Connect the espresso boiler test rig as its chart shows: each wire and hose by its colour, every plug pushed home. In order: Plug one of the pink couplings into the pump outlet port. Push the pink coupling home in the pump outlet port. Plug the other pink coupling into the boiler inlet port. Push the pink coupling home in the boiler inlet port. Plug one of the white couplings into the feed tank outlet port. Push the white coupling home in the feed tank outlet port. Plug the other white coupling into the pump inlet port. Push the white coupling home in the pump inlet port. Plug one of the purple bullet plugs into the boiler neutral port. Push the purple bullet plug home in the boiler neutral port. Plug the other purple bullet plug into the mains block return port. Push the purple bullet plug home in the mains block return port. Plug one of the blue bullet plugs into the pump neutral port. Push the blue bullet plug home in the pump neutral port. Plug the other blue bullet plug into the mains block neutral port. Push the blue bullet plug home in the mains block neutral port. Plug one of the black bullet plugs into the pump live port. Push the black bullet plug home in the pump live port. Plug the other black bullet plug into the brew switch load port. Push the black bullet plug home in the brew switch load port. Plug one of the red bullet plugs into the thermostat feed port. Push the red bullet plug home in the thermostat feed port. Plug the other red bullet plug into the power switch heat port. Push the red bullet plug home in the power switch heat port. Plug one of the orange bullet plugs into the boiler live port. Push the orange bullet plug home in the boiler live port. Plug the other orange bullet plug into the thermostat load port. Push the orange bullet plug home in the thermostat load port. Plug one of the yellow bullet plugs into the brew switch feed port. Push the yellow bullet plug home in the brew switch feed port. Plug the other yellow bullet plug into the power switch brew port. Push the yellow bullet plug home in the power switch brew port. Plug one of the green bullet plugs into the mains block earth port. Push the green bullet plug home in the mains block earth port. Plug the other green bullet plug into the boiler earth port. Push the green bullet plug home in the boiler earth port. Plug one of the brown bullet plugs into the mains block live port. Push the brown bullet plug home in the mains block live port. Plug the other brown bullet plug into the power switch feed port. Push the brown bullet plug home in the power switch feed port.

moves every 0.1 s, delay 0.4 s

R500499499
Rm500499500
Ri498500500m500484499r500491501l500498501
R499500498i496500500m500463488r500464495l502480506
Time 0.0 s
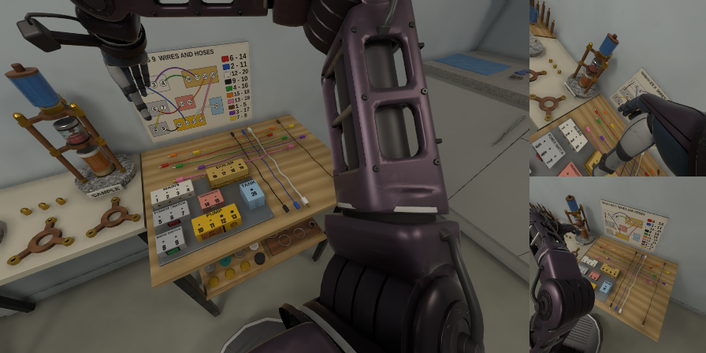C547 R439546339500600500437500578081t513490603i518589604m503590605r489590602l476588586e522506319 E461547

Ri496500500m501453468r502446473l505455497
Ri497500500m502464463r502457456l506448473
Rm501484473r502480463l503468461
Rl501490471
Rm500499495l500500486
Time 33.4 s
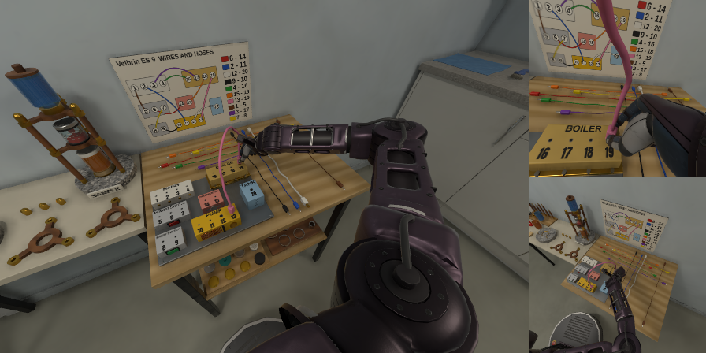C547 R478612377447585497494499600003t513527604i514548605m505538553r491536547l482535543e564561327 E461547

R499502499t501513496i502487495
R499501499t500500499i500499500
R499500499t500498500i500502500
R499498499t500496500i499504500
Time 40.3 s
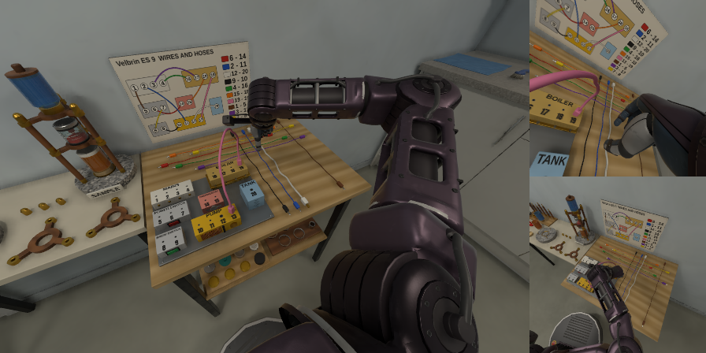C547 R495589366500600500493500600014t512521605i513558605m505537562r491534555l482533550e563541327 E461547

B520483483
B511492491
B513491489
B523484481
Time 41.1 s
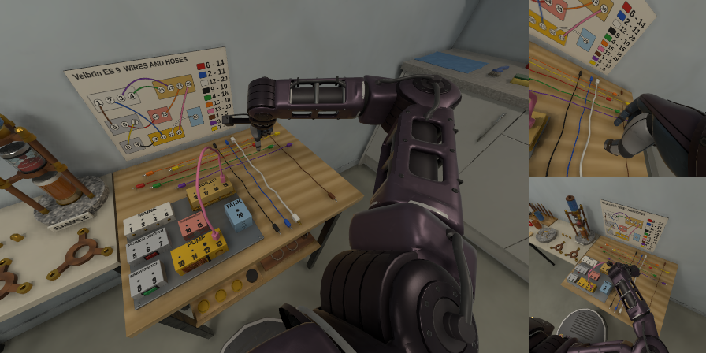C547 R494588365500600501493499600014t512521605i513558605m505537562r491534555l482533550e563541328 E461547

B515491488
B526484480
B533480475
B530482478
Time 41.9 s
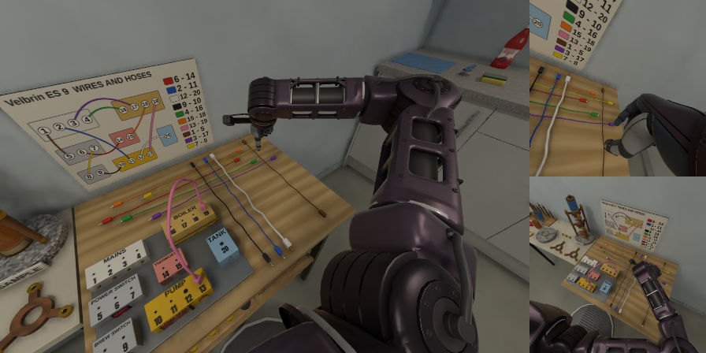C547 R495588366500600501493499600014t512521605i513558605m505537562r491534555l482533550e563542327 E461547

hold
hold
hold
hold
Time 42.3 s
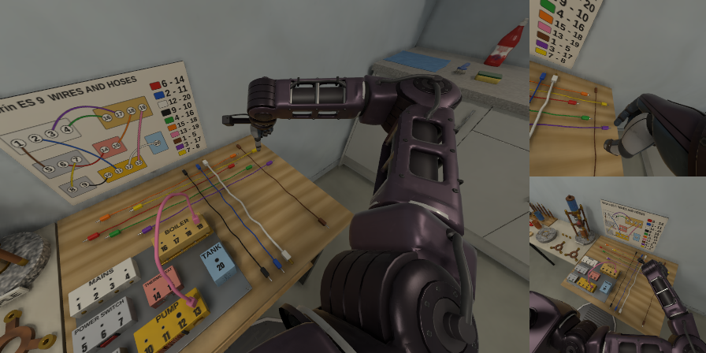C547 R494588365500600501493499600014t512521605i513558605m505537562r491534555l482533550e563541327 E461547

hold
E512504
E538512
E572522
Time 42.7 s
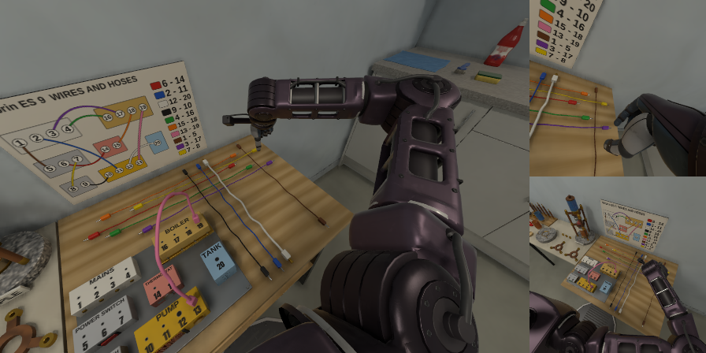C547 R494589366500600500493500600014t512521605i513558605m505537562r491534555l482533550e563541326 E461547

E599531
E610535
E600532
E571522
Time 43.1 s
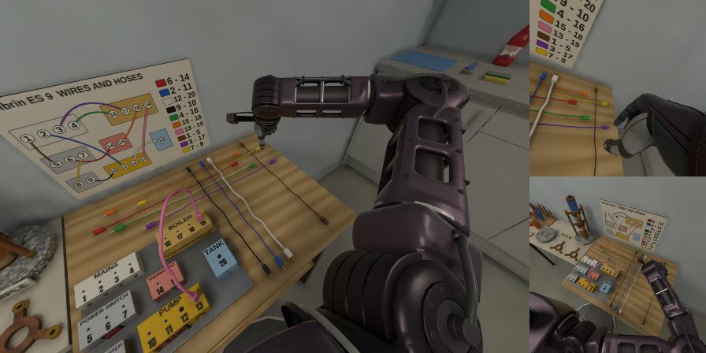C548 R500588366500600500497500600014t512521605i513558605m505537562r491534555l482533550e567541324 E464547

hold
hold
hold
hold
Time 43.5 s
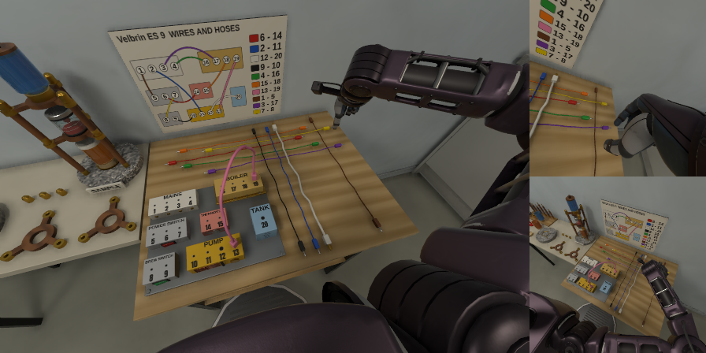C555 R555586356500600500538500593014t512521605i513558605m505537562r491534555l482533550e599539291 E487555

hold
hold
R490502500501493502500t501498500i500502500
R482506502502485504500
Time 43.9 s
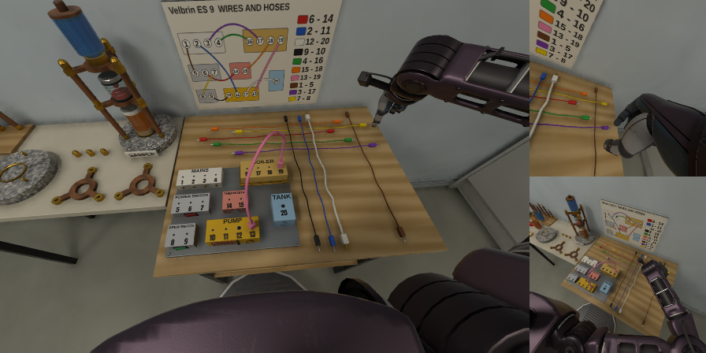C558 R571585348500600500550500587014t512521605i513558605m505537562r491534555l482533550e606538277 E495557

R480513502503480506500t500498500
R484519501503480507500
R487524500502480507500
R489525499501480507500
R491525497501480507500
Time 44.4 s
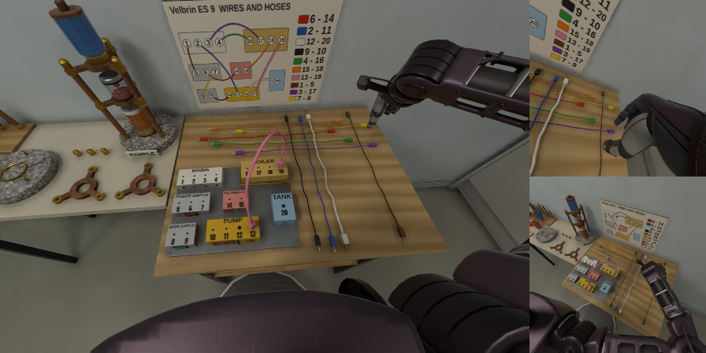C558 R567587348497600502539500592017t513519605i513560605m505537562r491534555l482533550e606539277 E495557

R492524492501480508500
R493522487501480508500
R494520483500480507500
R495518480499480507500
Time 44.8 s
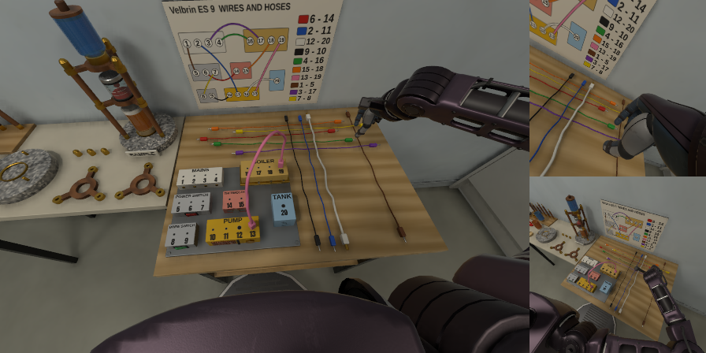C558 R562596349487599501514500599018t513518605i513560605m505537562r491534555l482533550e609543274 E495557

R495516478499480507500
R495514477498480507500
R496512477498480507500
R496512476497480507500
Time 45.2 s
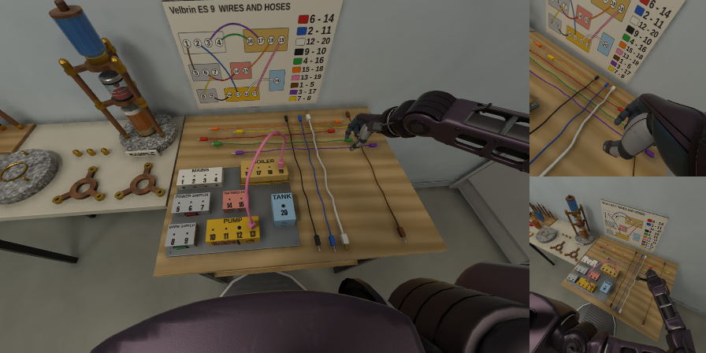C558 R559604344478598497487500599018t513518605i513560605m505537562r491534555l482533550e611548269 E495557

R497511476497480506500
R497510475497479506500
R497509475496479506500
R496508475496480506500
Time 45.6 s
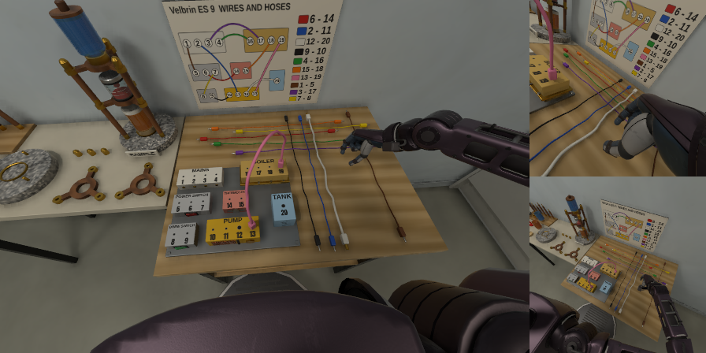C558 R558609335471595488462500592018t513518605i513560605m505537562r491534555l482533550e613551264 E495557

R495508474495480505500
R495508474495479505500
R496507474494479504500
R496506475494480504500
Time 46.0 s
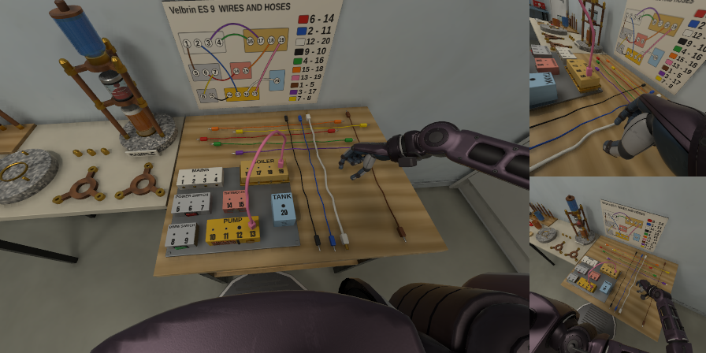C558 R557613325468592476439500579018t513518605i513560605m505537562r491534555l482533550e614552262 E495557

R496505475494480503500e497499511
R495505474494479503500e497498512
R495504474494480503500
R495503473493480503500
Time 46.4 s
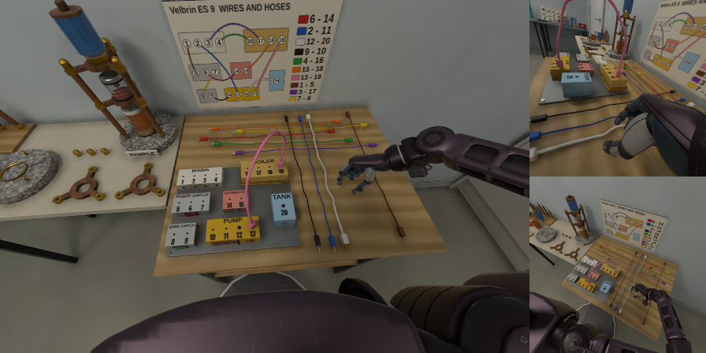C558 R556616314471588461420500560018t513518605i513560605m505537562r491534555l482533550e613553263 E495557

R495502473493480502500
R495502473493480501500
R495502474493480501500
R495503474493480501500
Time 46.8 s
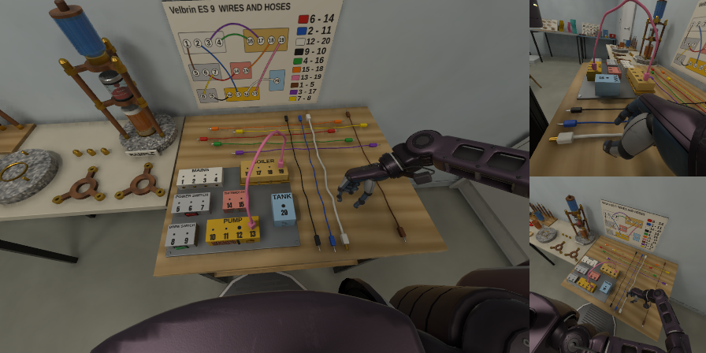C558 R555618305478584450408500539018t513518605i513560605m505537562r491534555l482533550e612553267 E495557

R495504475493481500500
R496508481495486499500
R497511488497492500500
R498509494
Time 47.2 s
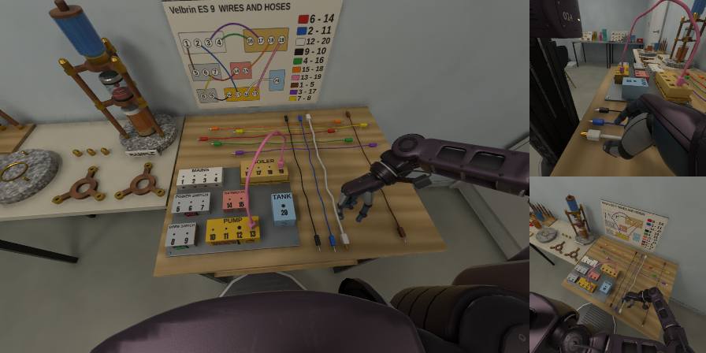C558 R554619295491578438401500514018t513518605i513560605m505537562r491534555l482533550e610554271 E495557

Re498499504
hold
R499500500500500499500
hold
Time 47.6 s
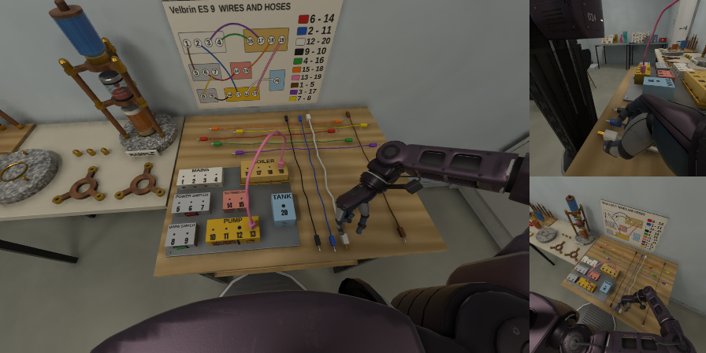C558 R553622287504573432400500494018t513518605i513560605m505537562r491534555l482533550e608555276 E495557

hold
R496505497t500505499i500497500
R492510496t501514497i501489498m500500498r500500499l501500499
R493513496t500506499i500496499m500500499r501500500l501500500
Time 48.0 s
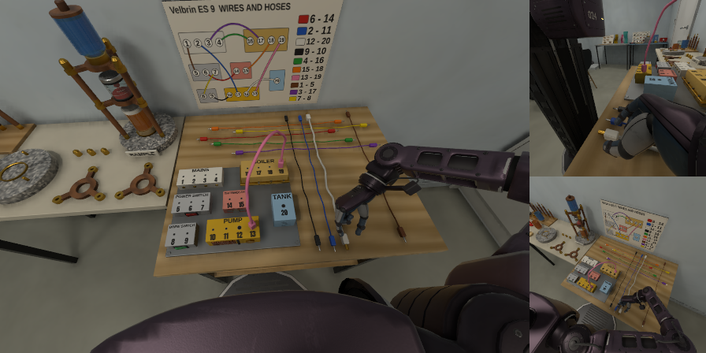C558 R553622287505573432400500494018t513518605i513560605m505537562r491534555l482533550e607555277 E495557

R496512498t501513497i501488497m500500498r500500498l500500499
R499508499t499494501i499504501m500500501r500500501l500500501
Rt499492501i499505501
Rt499491502i499506502r500500501
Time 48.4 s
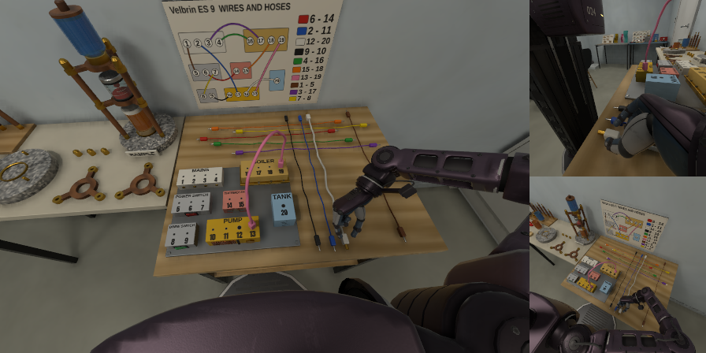C558 R551625286505573432400500494007t513526603i513554604m505537561r491534555l482533549e607556278 E495557

Rt500496501i500503501
hold
Rt500508500i500493500
hold
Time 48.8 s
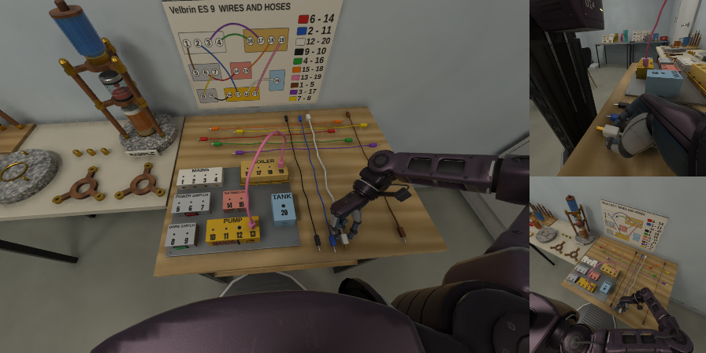C558 R551628285505573432400500494011t512523604i513556605m505537562r492534556l482533550e606557279 E495557

Rt500507500i500493500
Rt500506500i501492500
Rt501502499i501496499
Rt501509497i502490496m500500499r500500499l500500499
Rt502516494i503484493m500500497r500500497l500500498
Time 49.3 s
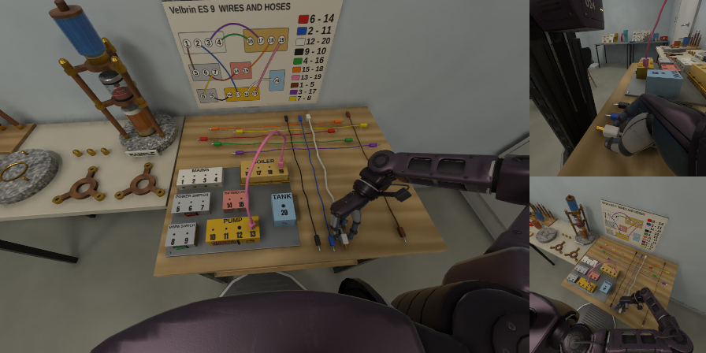C558 R551628285505573432400500494010t512523605i513555606m505537562r492534556l482533550e606557279 E495557

Rt502520492i503482492l501500498
Rt502519493m500500497l501500498
Rm500500497r500500498l501500498
Rr500500498
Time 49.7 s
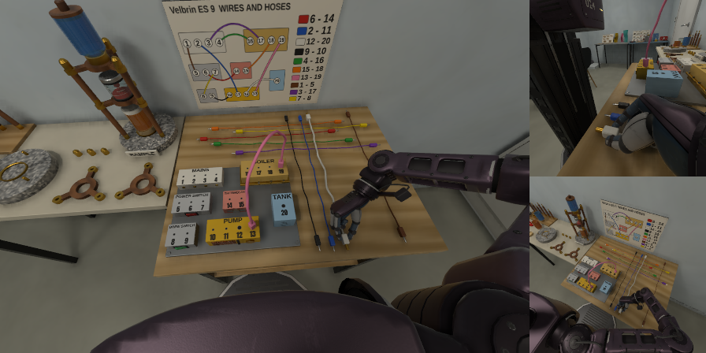C558 R551628285505573432400500494005t513526605i513550606m505537562r492534555l482533550e606557279 E495557

Rm500500497r500500498l500500498
hold
Rm500500498r500500498l500500498
R499494500m500500498r500500498
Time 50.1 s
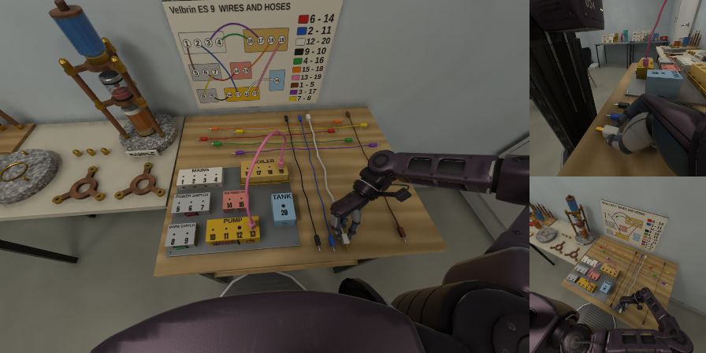C558 R551628285505573432400500494003t513528604i513550605m506537558r492534552l483533547e606557279 E495557

R498485500
R495477501504497501500
R492474501510493501500m500501498r500501499l500501499
R490473501515490502500
R489473501517489502500
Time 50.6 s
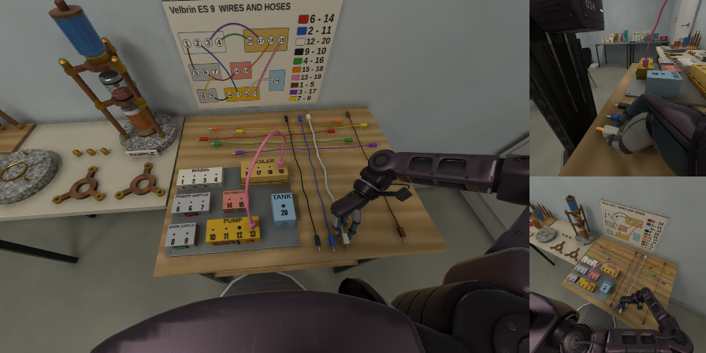C558 R551626285505573432400500494003t513528604i513550605m506537554r492534549l482533545e606557279 E495557

R489473501517489503500
R488473502517489504500r499501499l500501499
R488474502516489505500
R488474502516488505500e502489495
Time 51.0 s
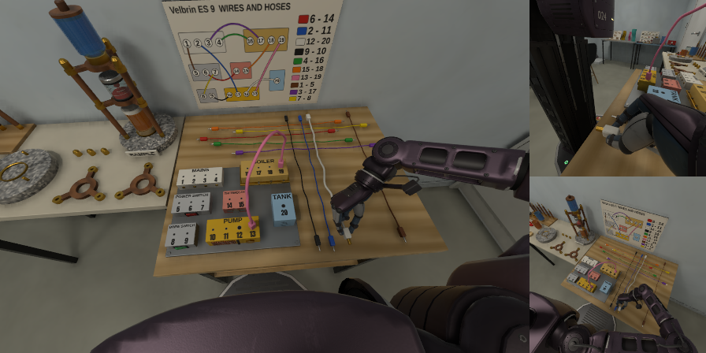C558 R548617286509582444401500484004t513528604i513550605m506538552r492534548l482534544e608553276 E495557

R489474501516488506500
R489474502517488507500
R489475501516489507500
R489475502516489507500
